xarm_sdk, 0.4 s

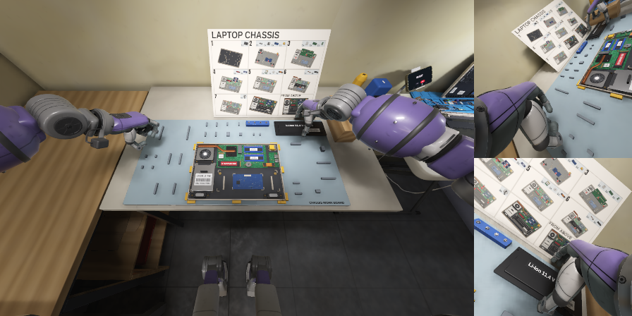R 585 -254 43, 1 0 -100, 100 0 1, 80, tips 15 0 124, 24 94 125, 6 94 125, -10 40 67. L 473 290 83, 0 0 -100, -87 50 0, 11, tips 18 -28 106, 17 -66 108, 6 -44 74, -10 -40 66. Base. Head 0 60. Camera 161 0 511, 50 0 -87, 0 -100 0
right.set_servo_cartesian([584.6, -253.8, 42.6, 179.4, -0.1, 89.8])
right.set_gripper_position(704)
right.move_thumb(15.3, -0.4, 124.4)
right.move_index(23.9, 94.3, 125.5)
right.move_middle(6.2, 93.9, 125.4)
right.move_ring(-9.7, 40.3, 66.5)
left.set_servo_cartesian([472.9, 290.4, 83.3, -180.0, -0.2, -120.0])
left.set_gripper_position(101)
left.move_thumb(17.6, -28.3, 105.9)
left.move_index(17.5, -65.8, 107.6)
left.move_middle(6.5, -43.6, 74.1)
left.move_ring(-10.1, -40.3, 66.0)
base.move(0.0, 0.0, 0.0)
head.move(0.0, 60.0)

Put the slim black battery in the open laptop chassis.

right.set_servo_cartesian([583.9, -253.5, 23.0, 179.5, 0.4, 89.8])
right.set_gripper_position(703)
right.move_index(23.8, 94.0, 125.2)
right.move_ring(-9.7, 40.4, 66.8)
left.set_servo_cartesian([473.0, 290.3, 83.1, -180.0, -0.2, -120.0])
left.set_gripper_position(106)
left.move_thumb(17.4, -28.2, 106.4)
left.move_index(17.7, -65.8, 108.3)
left.move_middle(5.6, -43.7, 74.4)
left.move_ring(-10.1, -39.9, 66.4)
base.move(-0.1, 0.0, 0.0)
head.move(-0.1, 60.0)
